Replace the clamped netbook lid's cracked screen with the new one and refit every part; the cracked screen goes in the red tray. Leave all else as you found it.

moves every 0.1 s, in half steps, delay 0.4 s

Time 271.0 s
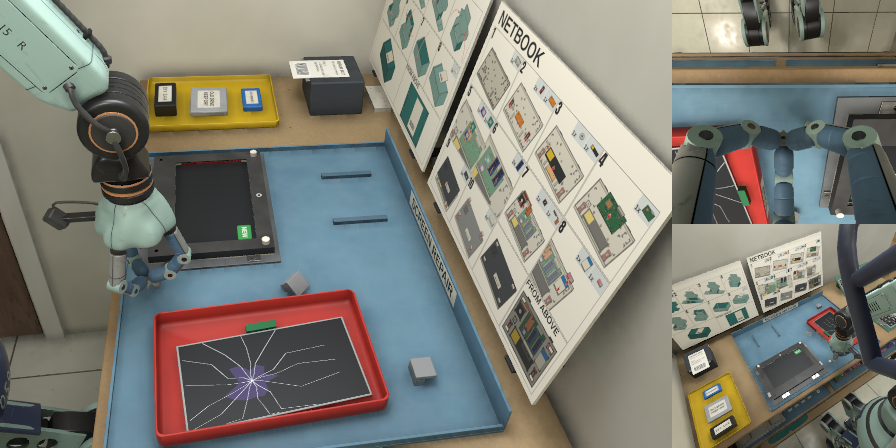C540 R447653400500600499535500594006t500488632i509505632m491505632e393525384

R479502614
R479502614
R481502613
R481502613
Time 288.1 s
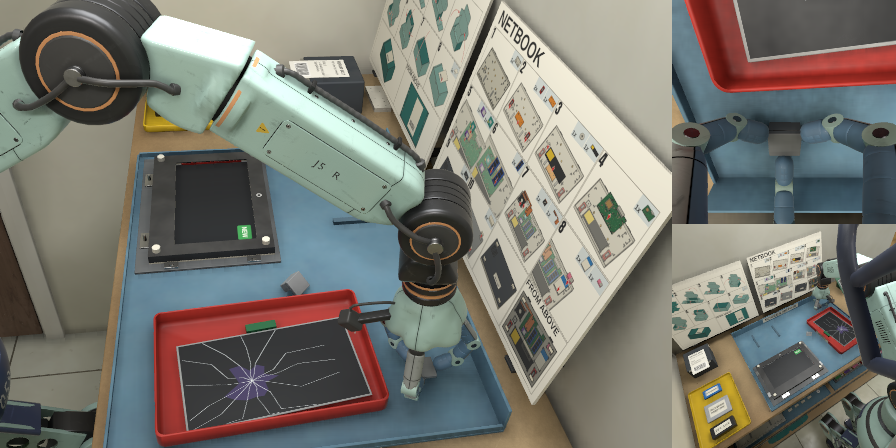C540 R538662372508600501535496594032t500475633i522513633m481511633e455564378

R500496500
R500492500t500511494i486491491m512493492
R500484500
R500482500m513493492
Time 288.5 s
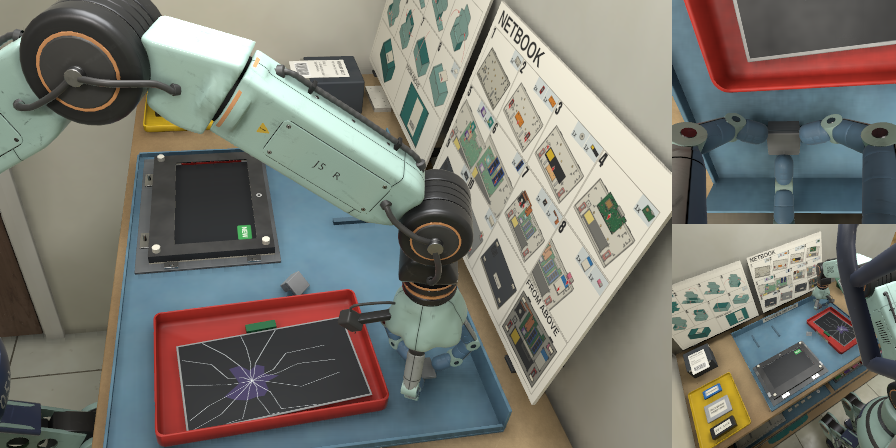C540 R538662372508600501535496594030t500475632i520512632m482510632e455564378

R500486500i485490490m513492491
Rt500512493
hold
Ri484490489m514492491
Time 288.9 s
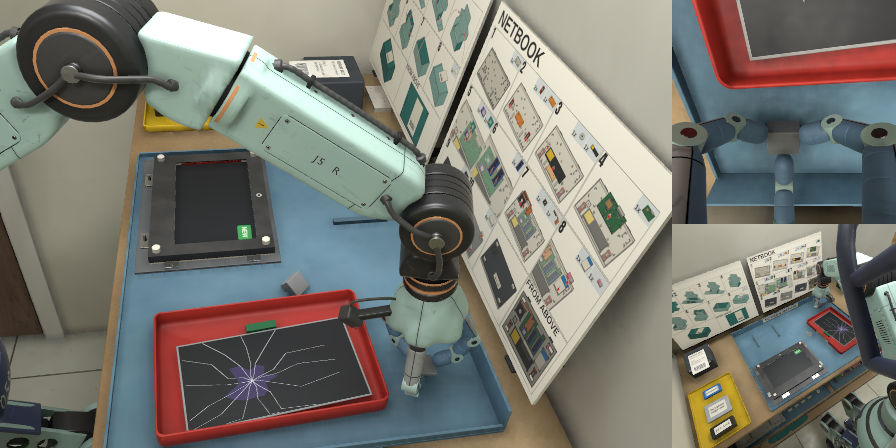C540 R538660372508600501535496594030t500475633i520512632m482510632e454563379

R500498500t500513492m514492490
R496480502i483489488
R488462508m515491490
R457464525
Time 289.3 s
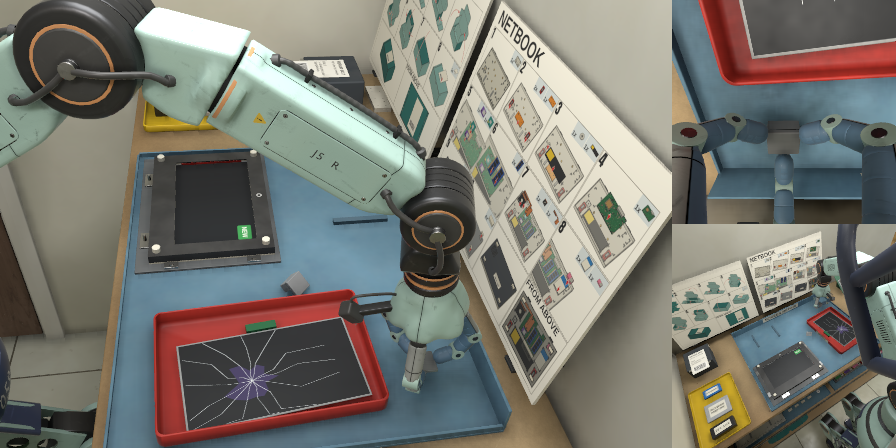C540 R538658372508600501535496594030t500476633i520512633m482510632e454562379

R423476543502500499500
R406488554
R401496556502498499500
R401500558t500514492i482489487m516491489
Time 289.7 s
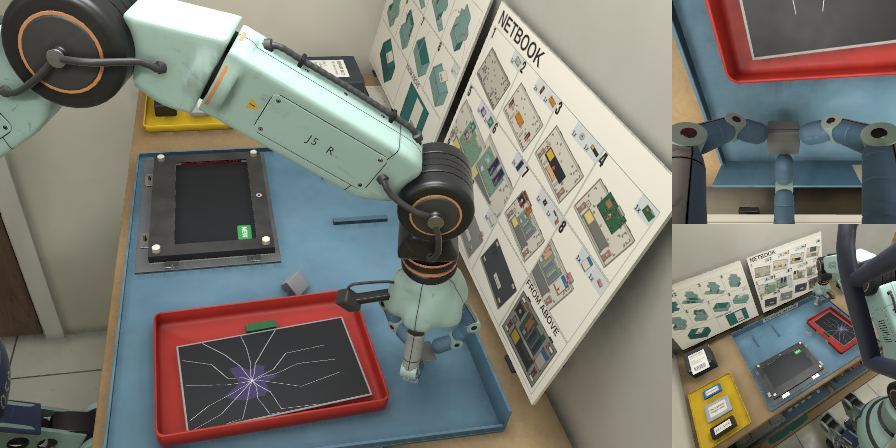C540 R536653373509600501535496594030t500476633i520512633m482510632e452560379

R401500556
R401498556
R399498557503498501500
R399500557
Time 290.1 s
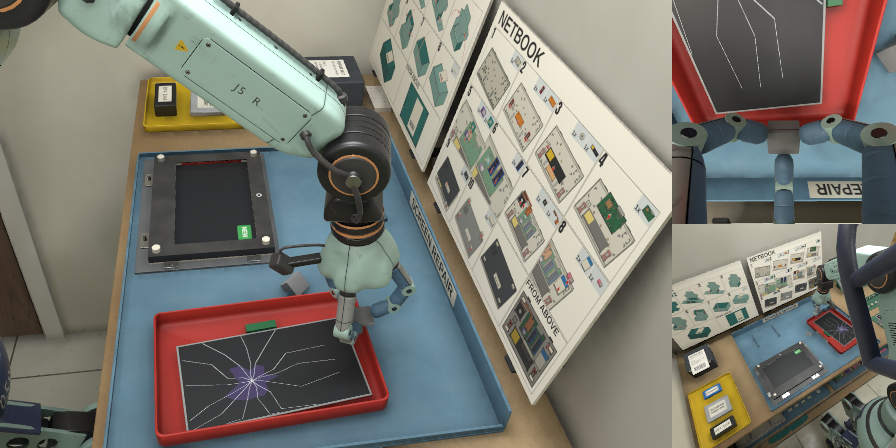C540 R516651385510599502534494594030t500476633i520512633m482510632e438545384

R401500556
R403500557503500501500
R401500558
R401498558503498501500
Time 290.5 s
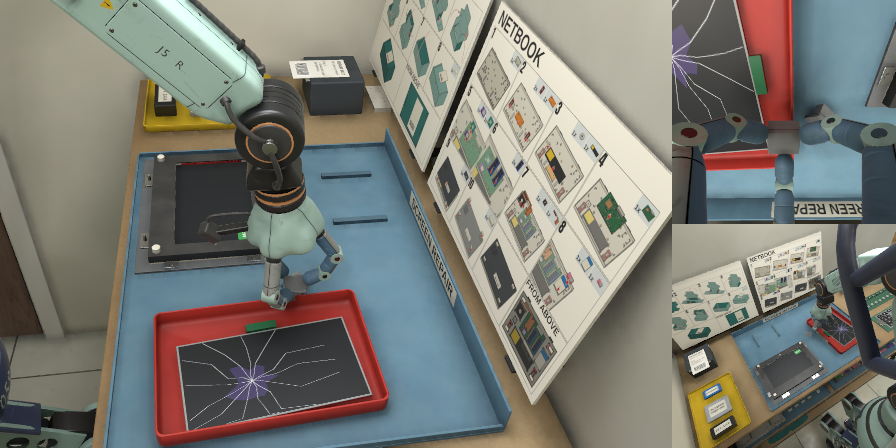C540 R494651397511599503534494594030t500476633i520512632m482511632e422535388

R401498558
R399500557
R401500558503498501500
R403502557
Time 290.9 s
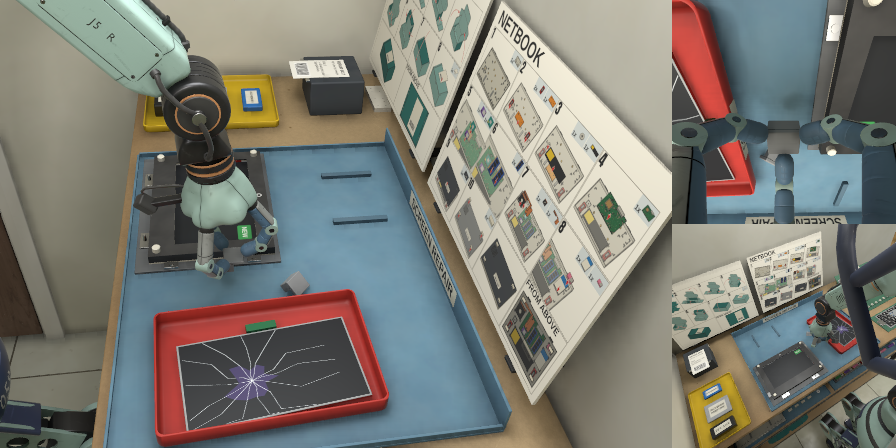C540 R472651410511599504533493594030t500476633i520512632m482511632e408529388

R411506551504500503500
R441522535
R475534517
R495524507
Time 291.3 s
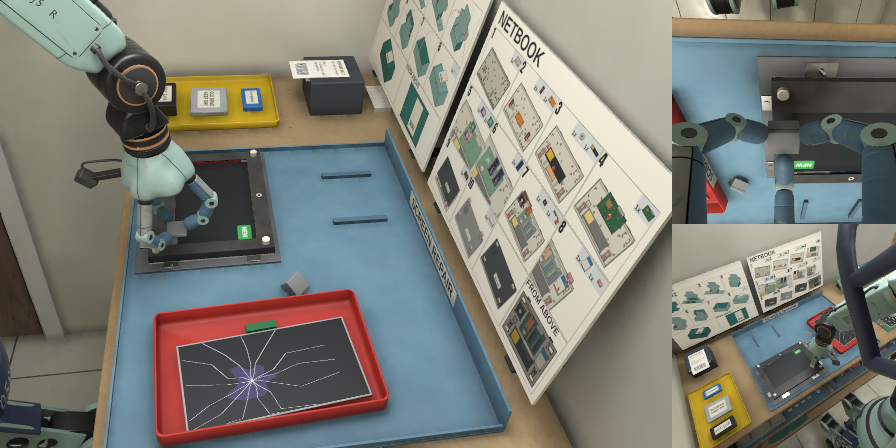C540 R451651422512599505532492594030t500476633i520512632m483511632e396526385

R499508503m515490489
hold
hold
R500502500496500500500
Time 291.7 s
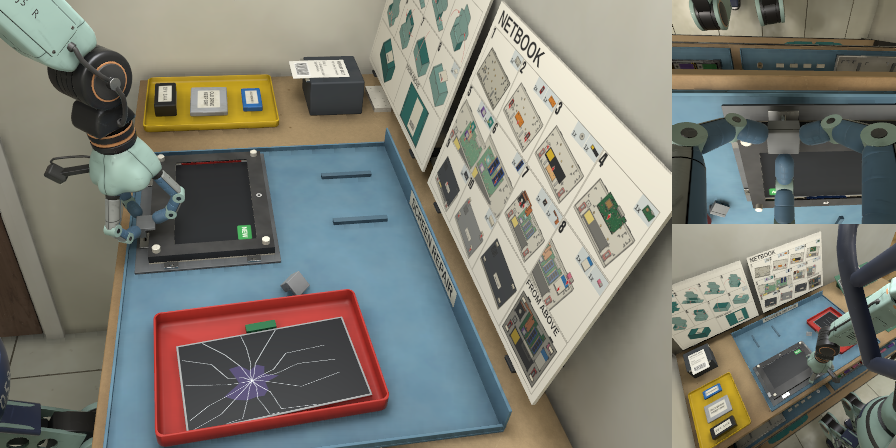C540 R440656428511599506532491594030t500476633i520512632m483511632e396526385

R502502499493502499500
R503502501
R500504500
R500506500
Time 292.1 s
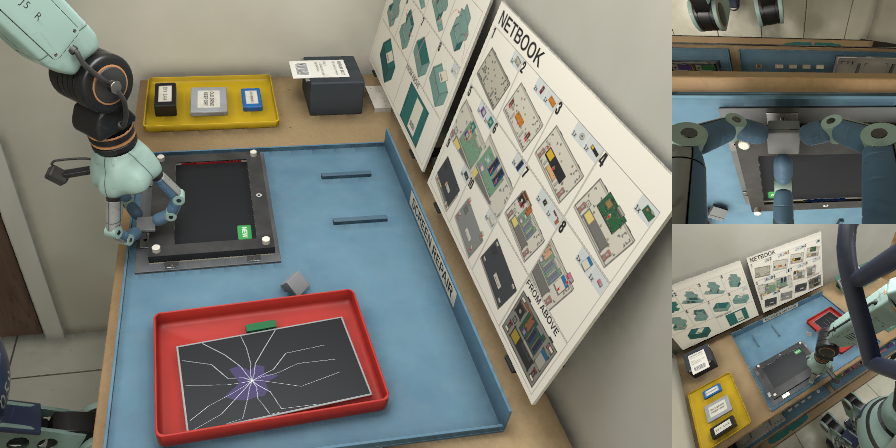C540 R440657428511599506532491594030t500476633i520512632m482509632e397526386

R500508500
R500508500
R500508500
R499506498
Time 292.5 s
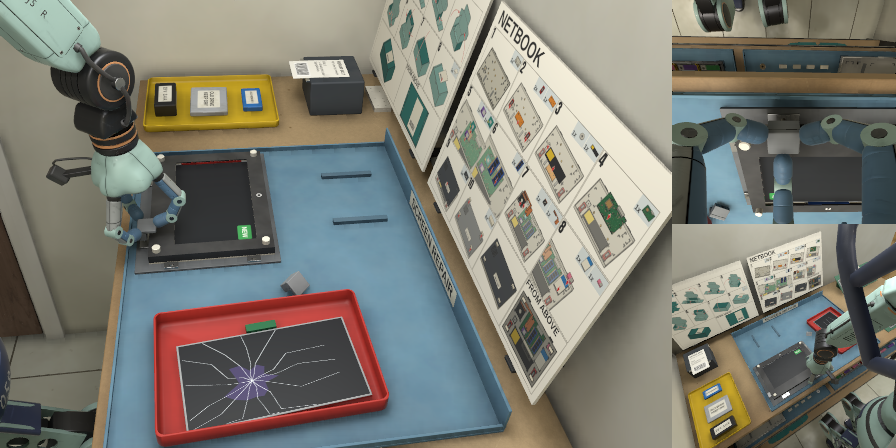C540 R440657428511599503533494594030t500476633i520512632m482509632e398526387

Rt500514491i483488486m516493489
hold
R498500501
hold
